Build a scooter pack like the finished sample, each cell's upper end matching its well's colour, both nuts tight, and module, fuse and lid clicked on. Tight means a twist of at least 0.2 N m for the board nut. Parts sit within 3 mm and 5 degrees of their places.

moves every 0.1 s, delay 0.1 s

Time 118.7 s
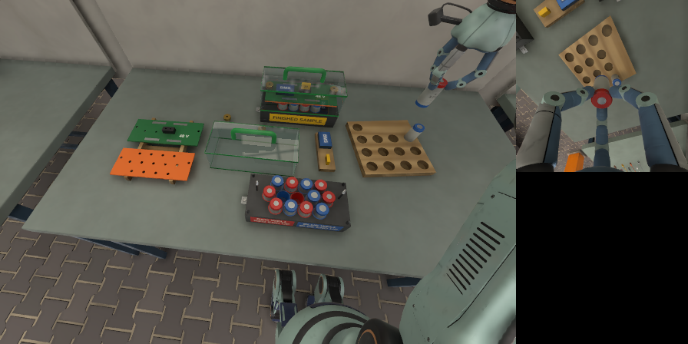C560 R607579359500600500586500552026t500479646i518510647m481511646e573526279

R450500466500502500500
R449499466500502500500
R448499466499502501500
R449499467499502501500
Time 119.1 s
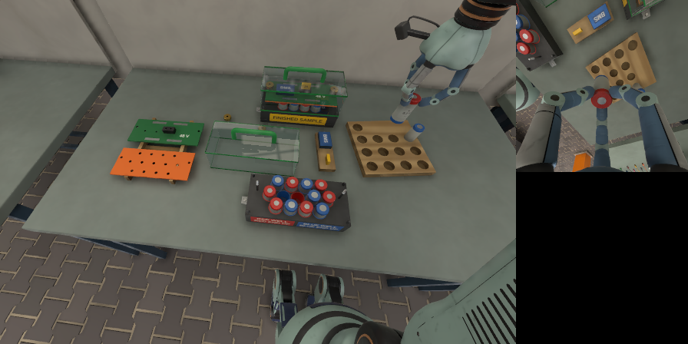C560 R585579344501600501587499549026t500479646i518510647m481511646e561512260

R449499467500502501500
R449499466500502501500
R449499466499502501500
R449499467499502500500
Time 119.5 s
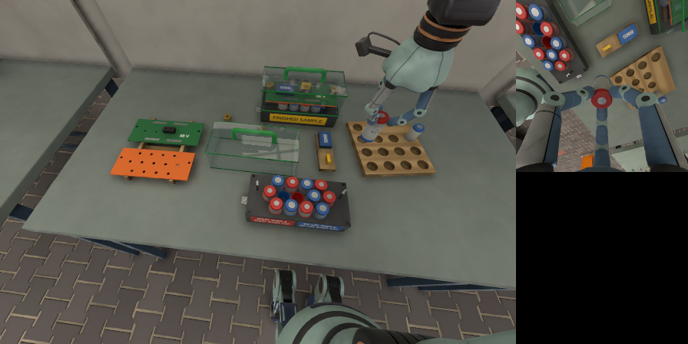C560 R562579329500600501589499546026t500479646i518510647m481511646e556507242

R448500467500502500500
R449500468500502501500
R450503468499503502500
R455511471
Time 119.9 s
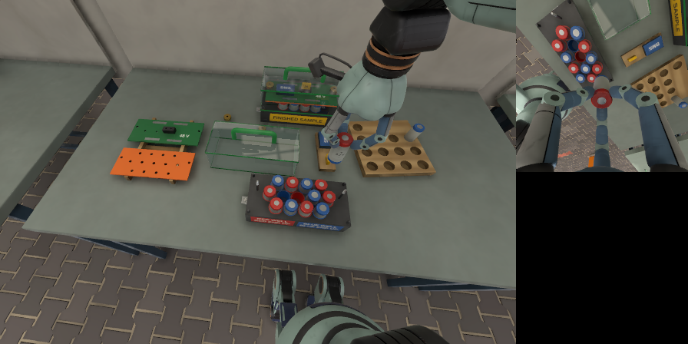C560 R540579314501600501590499544026t500479646i518510647m481511646e558505230

R471531482499502501500
R488550494
R497554500
R500549500
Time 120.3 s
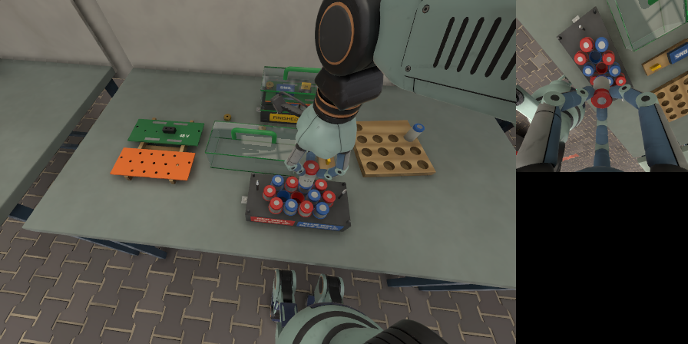C560 R528592305501600500591499541026t500479646i518510647m481511646e560505229

R500538500
R500525500
R500512500
R500504500
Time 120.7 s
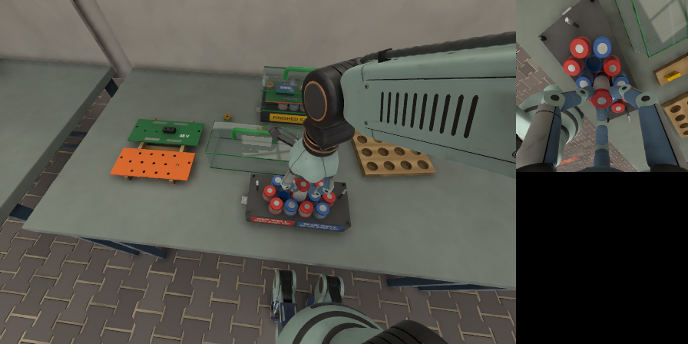C560 R527609305500600500591500541026t500479646i518510647m481511646e558506235

hold
Ri482487489m519492490
hold
R500501500
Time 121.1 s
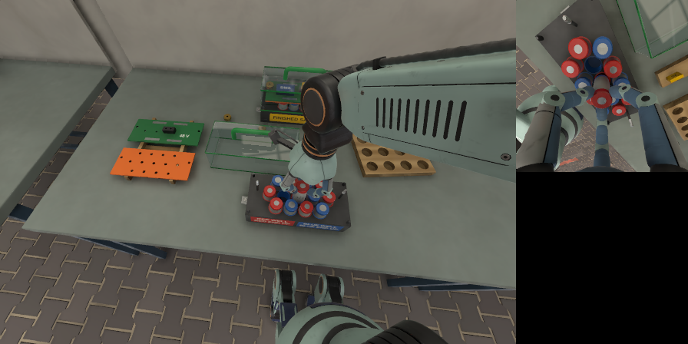C560 R527611305500600500591500541026t500479646i518510647m482511646e557506236

R500504501
R500506501
R500505501i481488489m517491491
R500505500
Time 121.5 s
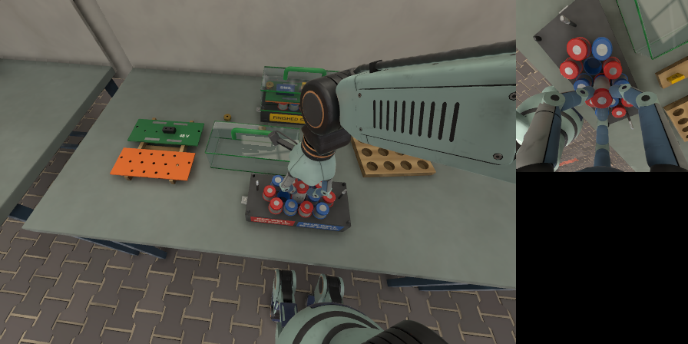C560 R527612306500600500591500541026t500479646i519510647m482511646e557506237

R500505500
R500505501
R500506500
R500506500
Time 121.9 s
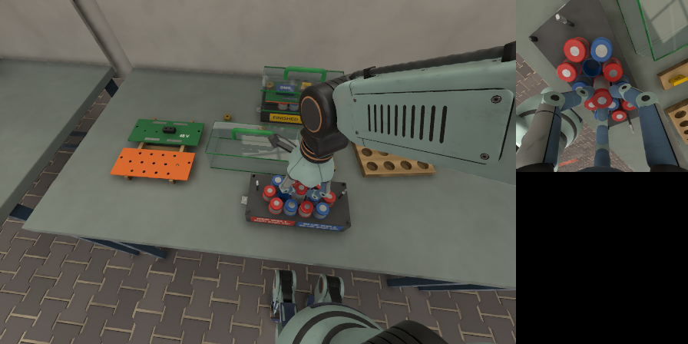C560 R527614306500600500591500541026t500479646i518510647m482511646e556506238

R500505500
R500505500
R500505500
R500505500i480489489
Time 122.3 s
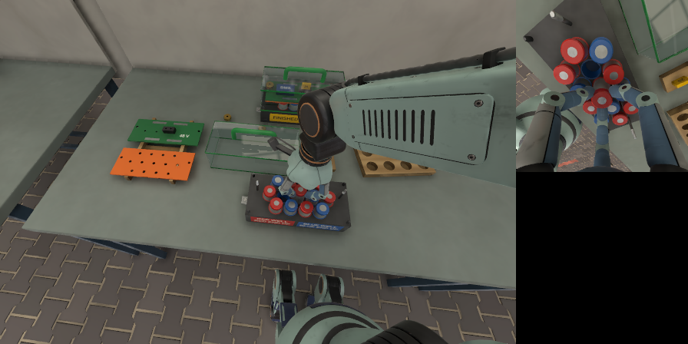C560 R527617306500600500591500541026t500479646i518510647m482511646e556506240

R500504500
hold
hold
Rt500514494i481489490m516491492
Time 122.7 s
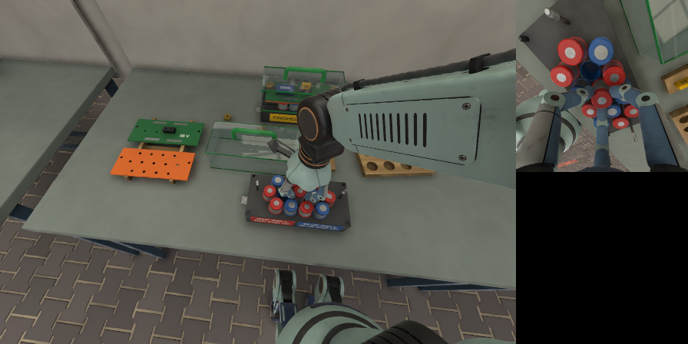C560 R527619306500600500591500541026t500479646i518510647m482511646e556506241

Rt500507498i491494496m508496497
R500499500t500499500i501500500m500501500
Rt500498500i502501500m498501500
R501498500t500496500i503502500m497502500
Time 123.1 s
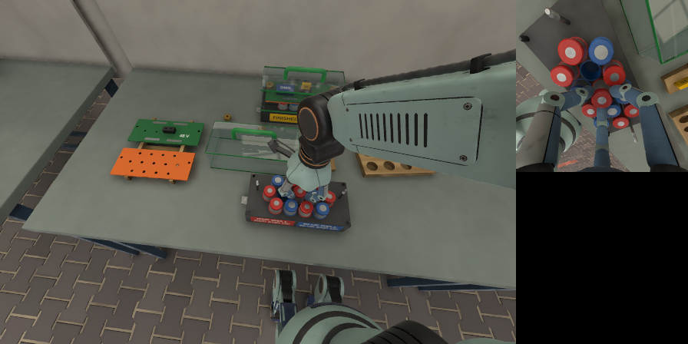C560 R527619306500600500591500541029t500477647i519511647m481512646e556506241

R504490502t500492500i508505500m493504500
R509483506t500493500i507504500m494503500
R523487513500499500500t500496500
R538494521500498500500
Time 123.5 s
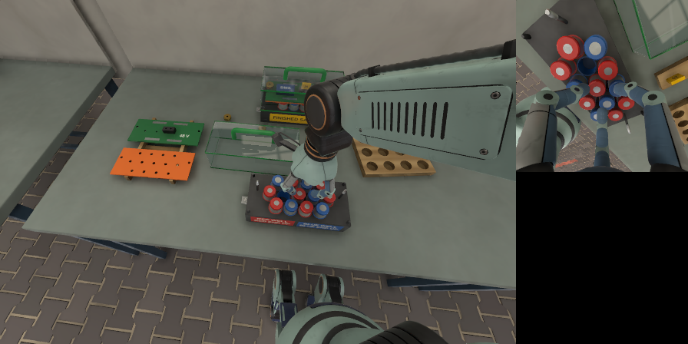C560 R530614308500600500591500541044t500470647i526515647m475515646e556506239

R547498528500498500500
R551500530500498499500
R553501530500498499500
R554501530500498499500i499500500
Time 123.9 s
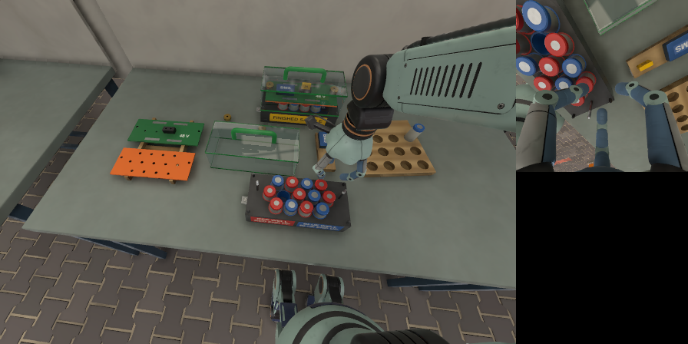C560 R551613320499600500590501544045t500470647i527515647m474515646e555507243

R554500531500498499500
R554500531501498499500
R554501531501498499500
R554501531500497499500
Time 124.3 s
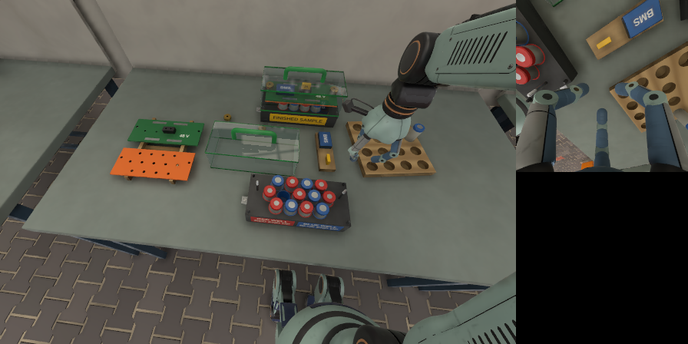C560 R574613333499600500588501547045t500469647i526515647m474515646e558511256

R553501531500497499500
R553501531
R553501530501498499500
R553501530
